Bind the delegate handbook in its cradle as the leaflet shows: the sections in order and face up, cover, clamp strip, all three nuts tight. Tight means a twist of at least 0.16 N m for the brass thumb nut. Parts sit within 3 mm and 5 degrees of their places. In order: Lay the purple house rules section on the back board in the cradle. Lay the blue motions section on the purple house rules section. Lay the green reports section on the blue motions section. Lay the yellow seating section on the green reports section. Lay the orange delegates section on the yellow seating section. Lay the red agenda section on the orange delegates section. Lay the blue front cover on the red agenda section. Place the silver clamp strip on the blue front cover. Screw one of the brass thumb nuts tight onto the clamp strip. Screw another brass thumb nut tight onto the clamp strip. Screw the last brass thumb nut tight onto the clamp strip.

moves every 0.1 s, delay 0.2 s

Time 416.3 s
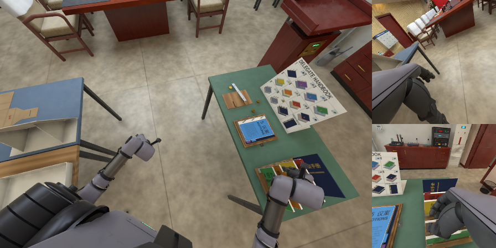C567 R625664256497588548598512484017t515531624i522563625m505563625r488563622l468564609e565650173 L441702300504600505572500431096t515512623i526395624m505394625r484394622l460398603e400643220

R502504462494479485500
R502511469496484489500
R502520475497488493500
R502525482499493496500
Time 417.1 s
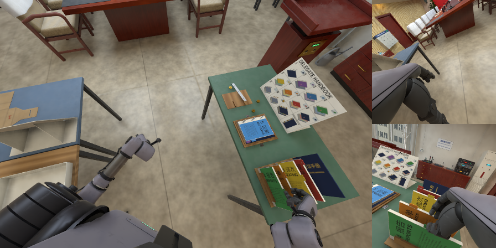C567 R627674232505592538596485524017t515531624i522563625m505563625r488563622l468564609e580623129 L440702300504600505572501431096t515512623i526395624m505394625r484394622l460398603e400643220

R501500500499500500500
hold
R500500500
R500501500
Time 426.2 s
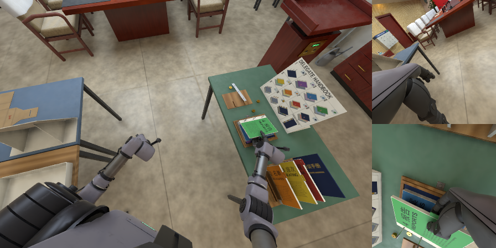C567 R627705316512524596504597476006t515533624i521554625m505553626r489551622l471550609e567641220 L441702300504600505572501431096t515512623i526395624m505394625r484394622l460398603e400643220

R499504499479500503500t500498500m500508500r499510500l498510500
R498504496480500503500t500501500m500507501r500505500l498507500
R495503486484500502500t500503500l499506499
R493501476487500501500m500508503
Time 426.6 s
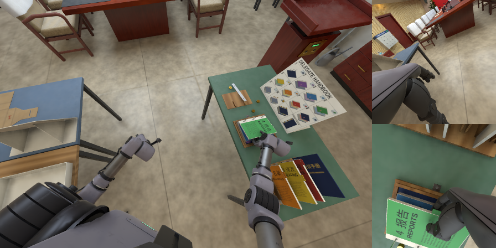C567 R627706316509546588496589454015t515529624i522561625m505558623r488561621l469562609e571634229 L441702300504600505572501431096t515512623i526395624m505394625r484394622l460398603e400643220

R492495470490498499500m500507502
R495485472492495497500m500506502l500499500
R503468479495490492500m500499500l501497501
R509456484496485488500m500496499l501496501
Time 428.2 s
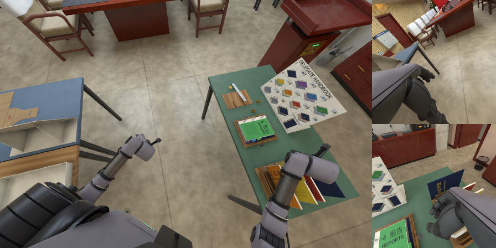C567 R641663275496579562586534462017t515531624i522563625m505563625r488563621l468564610e576646192 L441702300504600505572501431096t515512623i526395624m505394625r484394622l460398603e400643220

R520501461495476481500
R520501462495477481500
R518502463495479483500
R516504467496481485500
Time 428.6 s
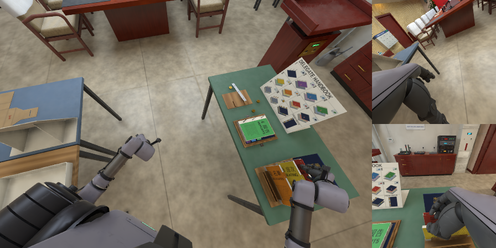C567 R649664259499584554600506492017t515531624i522563625m505563625r488563621l468564610e586638163 L441702300504600505572500431096t515512623i526395624m505394625r484394622l460398603e400643220

R513513472497485489500
R509522477498490492500
R505525484499495496500
R503521490500498498500
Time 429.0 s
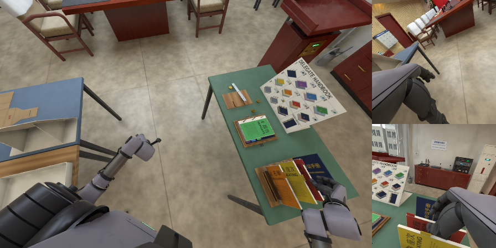C567 R656666245504587549597484520017t515531624i522563625m505563625r488563621l468564610e596619142 L441702300504600505572500431096t515512623i526395624m505394625r484394622l460398603e400643220

R502512496
hold
hold
hold
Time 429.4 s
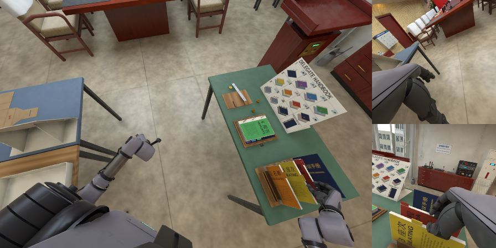C567 R658675240505587548595480525017t515531624i522563625m505563625r488563621l468564610e593621140 L441702300504600505572501431096t515512623i526395624m505394625r484394622l460398603e400643220

R500506501
R500513502500500501500
R499519503
R499521504
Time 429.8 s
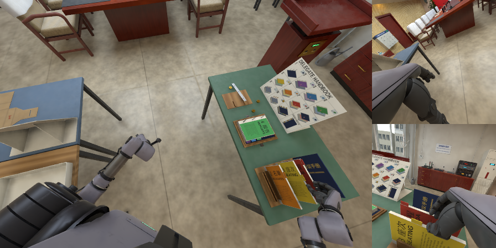C567 R658675240505587548595480525017t515531624i522563625m505563625r488563621l468564610e592622141 L441702300504600505572501431096t515512623i526395624m505394625r484394622l460398603e400643220

R499520504
R499516503501501500500
R500510502m500502501r500502501
R502505501500500501500t500501500m500501501r500500501l501497500
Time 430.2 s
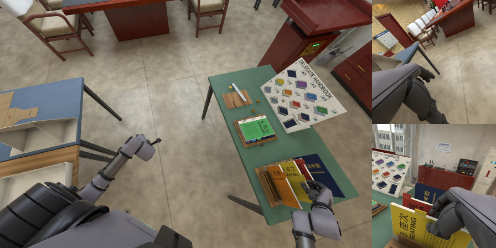C567 R657683242504587549595481525016t515531624i522563625m505561624r488562621l468564610e587630146 L440702300504600505572501431096t515512623i526395624m505394625r484394622l460398603e400643220

R503502500t500504500i500496500m500498501r500496501l501494500
Rm500497501r500495500
Rt500504500i500496500m500497501r500495500l501494500
Rt500499500i500496500m500497501r501494500l501494500
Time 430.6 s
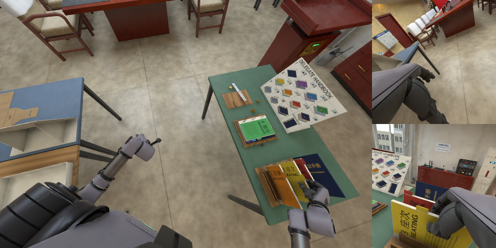C567 R657685242506587549595480524013t515532624i522563625m505558624r488560622l469561610e585632147 L440702300504600505572501431096t515512623i526395624m505394625r484394622l460398603e400643220

Ri500496500m500496500r500495500l501494500
Ri500496500m500496500r500496500
Ri500496500m500497500
Ri500496500m500499500
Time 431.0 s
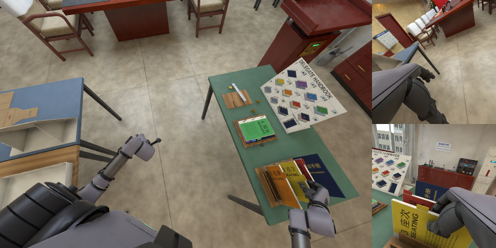C567 R658686242505587549595481524007t515533624i521557625m505554625r489553622l470554610e585632147 L441702300504600505572501431096t515512623i526395624m505394625r484394622l460398603e400643220

Rt500501500i500498500r500499500l500499500
Rt502518495i499493497m500495498r500496500l501497500
Rt504533486i499486493m500491495
Rt506541477i498480489m500487493r501493497
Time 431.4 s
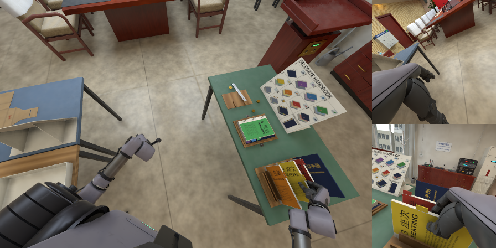C567 R658686242504587549595482524006t515532624i521553625m505552626r489551622l471552610e585632147 L441702300504600505572501431096t515512623i526395624m505394625r484394622l460398603e400643220

Rr501491496l500497499
Rt506540477i498478488m500486492r501491495l501494498
R500498500t506539478l500495498
R500490501500501502500
R501480504499501505500i498479489l500496499
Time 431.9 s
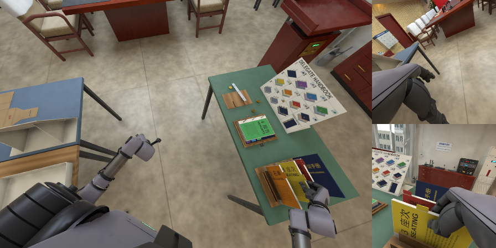C567 R657686242504587549595481525000t515536624i521552625m505551625r489550622l471550610e585632147 L441702300504600505572501431096t515512623i526395624m505394625r484394622l460398603e400643220

R500468510499501508500
R497461518501500509500
R492460531506500508500
R489465543510500506500
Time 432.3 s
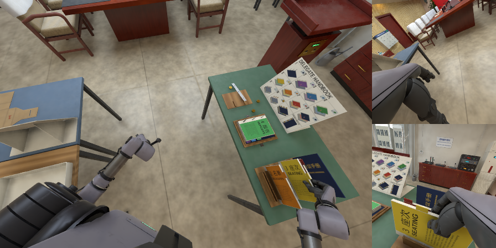C567 R657677245498588548596489525000t515536624i521552624m505551625r489550622l471550610e590627146 L441702300504600505572501431096t515512623i526395624m505394625r484394622l460398603e400643220

R487469551512500505500t505540477m500488493r500496498
R486469554513501504500
R486471554514501504500
R486475552514503506500
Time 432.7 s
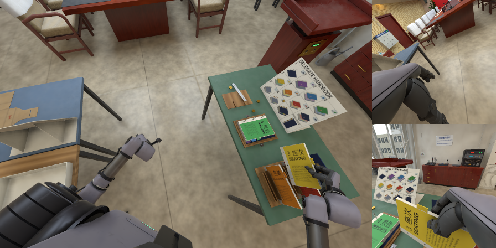C567 R652662263490579560597494524000t516536624i521552625m505550625r489548621l472546609e593629154 L440702300504600505572501431096t515512623i526395624m505394625r484394622l460398603e400643220

R486485547514507511500
R485497540513511516500
R485508534513514521500
R486513529512516523500
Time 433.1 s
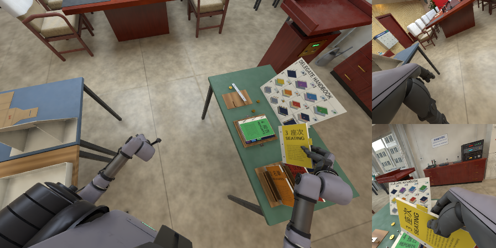C567 R646653284486564575599502516000t516536624i521552625m505550625r489548621l472546609e585641174 L441702300504600505572501431096t515512623i526395624m505394625r484394622l460398603e400643220

R486516527512517524500
R485518526511517524500
R485520524511517524500
R486523523511517524500
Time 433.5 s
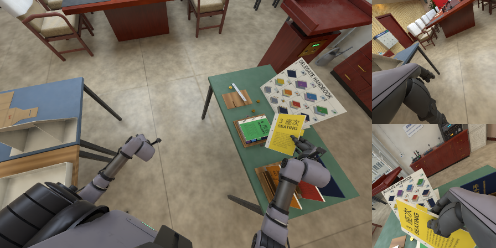C567 R640658297487546588594533497000t516536624i521552625m505550625r489548621l472546609e575646190 L441702300504600505572501431096t515512623i526395624m505394625r484394622l460398603e400643220

R487526521511517524500
R487529518511517524500
R487534516512517525500
R488537514511516524500
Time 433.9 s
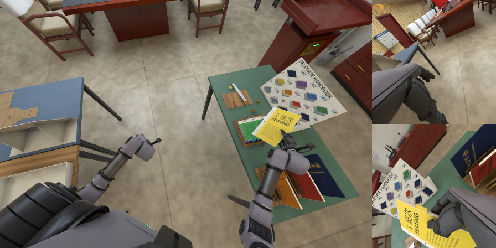C567 R635668307496528596575564484000t516536624i521552625m505550625r489548621l472546609e566648200 L441702300504600505572501431096t515512623i526395624m505394625r484394622l460398603e400643220

R488540512511516524500
R489540510510516523500
R490534508509514519500
R493528506507511516500
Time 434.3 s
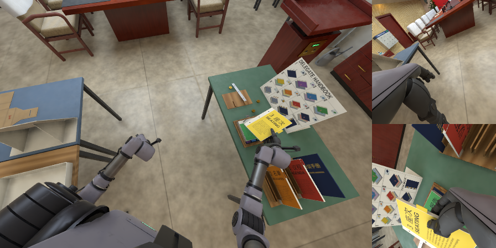C567 R630683312512513598544588482000t516536624i521552625m505550625r489548621l472546609e560648207 L441702300504600505572501431096t515512623i526395624m505394625r484394622l460398603e400643220

R494521505506508512500
R497513503504506508500
R498507501
hold
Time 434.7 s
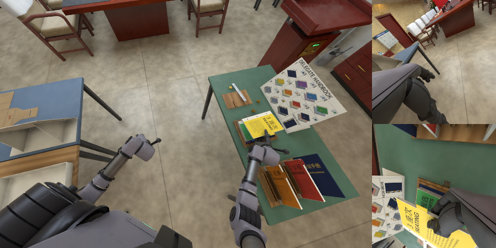C567 R627693315525507597522597487000t516536624i521552625m505550625r489548621l472546609e558647212 L441702300504600505572501431096t515512623i526395624m505394625r484394622l460398603e400643220

hold
hold
R501504502499501501500
R501508504498501500500
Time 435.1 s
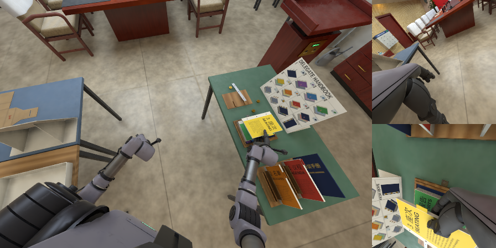C567 R627695315526508596520597487000t516536624i521552625m505550625r489548621l472546609e558647212 L441702300504600505572501431096t515512623i526395624m505394625r484394622l460398603e400643220

R501508505499501500500
R500506504
R499504500
R498502498
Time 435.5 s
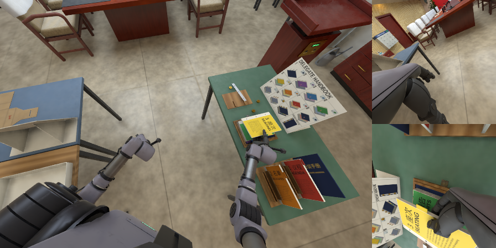C567 R628697316527509596519597485000t516536624i521552625m505550625r489548621l472546609e558646215 L440702300504600505572501431096t515512623i526395624m505394625r484394622l460398603e400643220

R500502498t504540477m500488494r500496498
R502501499
R503501500
R503501501
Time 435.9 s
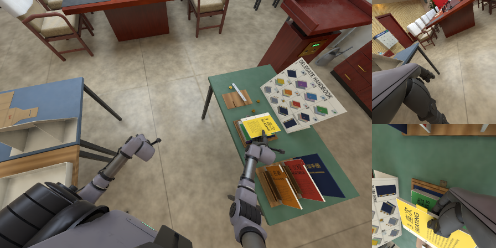C567 R627699316527509596519597485000t515536624i521552625m505550625r489548621l472546609e558646215 L440702300504600505572501431096t515512623i526395624m505394625r484394622l460398603e400643220

R501501502
R499501502
R497501500
R497501499
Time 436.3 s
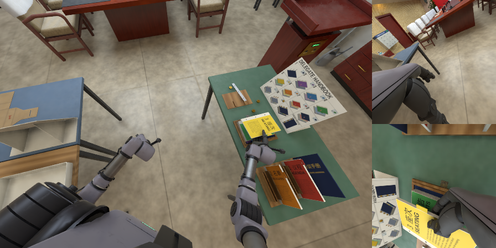C567 R628699316527509596519597485000t515536624i521552625m505550625r489548621l472546609e559645216 L441702300504600505572501431096t515512623i526395624m505394625r484394622l460398603e400643220

R500503499
R502504500
hold
R501501500
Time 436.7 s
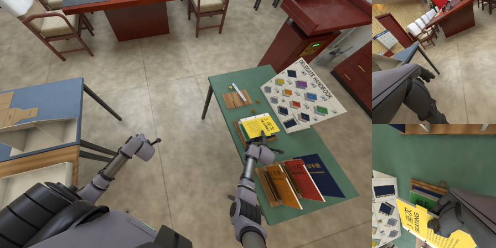C567 R627700316527509596519597485000t515536624i521552625m505550625r489548621l472546609e558645216 L440702300504600505572501431096t515512623i526395624m505394625r484394622l460398603e400643220

hold
hold
R500503501497500499500
R500505501494500499500t502531486i499483492m500490495r500497499
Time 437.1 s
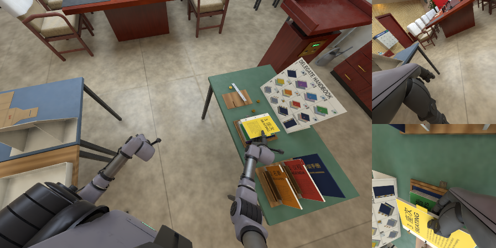C567 R628701316527509596519597485000t515536624i521552625m505550625r489548621l472546609e559645216 L441702300504600505572501431096t515512623i526395624m505394625r484394622l460398603e400643220

R500505501494498503500t501512497i500494498m500497499r500499500
R501503500496497509500t500500499i500501500m500501500r500501500
R501502500497496514500t500500499l500501500
R500502501497495515500t500501499i500502500m500502500r500501500l500502500
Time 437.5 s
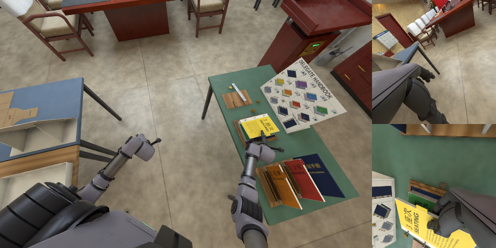C567 R628702316525516595517596479002t515534624i521552625m505550626r489548622l472546609e560644218 L441702300504600505572501431096t515512623i526395624m505394625r484394622l460398603e400643220

R500502500495496514500t500501500i500502500m500503500r500501500l500502500
R499502500492497512500t500499500i500503500m500504500r500503500
R499502499486498509500t500496500i501507500m500511500r500504498l499506500
R499503499481499506500m500513500r499510499l497514501
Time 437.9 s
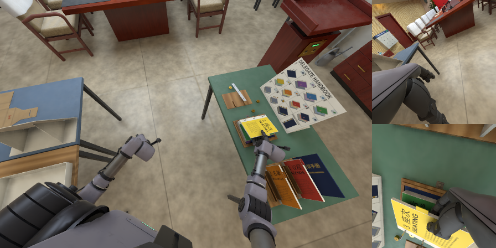C567 R628703316516526595500596473006t515532624i521554625m505551625r489551622l471550609e566641220 L441702300504600505572501431096t515512623i526395624m505394625r484394622l460398603e400643220

R499504498479500504500t500499500m500515500r499510500l498512499
R498505494481500503500t500502500i500502501m500513501l498508499
R495503484485500502500t500503500m500511501r500502501l499506498
R492501473488500501500m500510502
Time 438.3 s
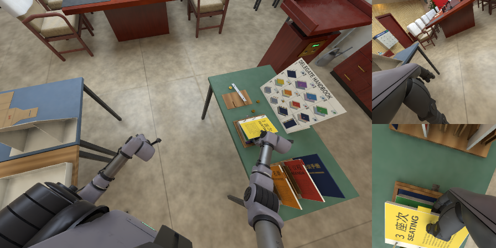C567 R628704316512551585493586450016t515529624i522561625m505559623r488561621l469563609e570634229 L441702300504600505572501431096t515512623i526395624m505394625r484394622l460398603e400643220

R492494469491498499500m500510503
R495484473493494496500m500505503l500502500
R500467480495489491500m500495501l501496501
R503455482496484487500m500492500
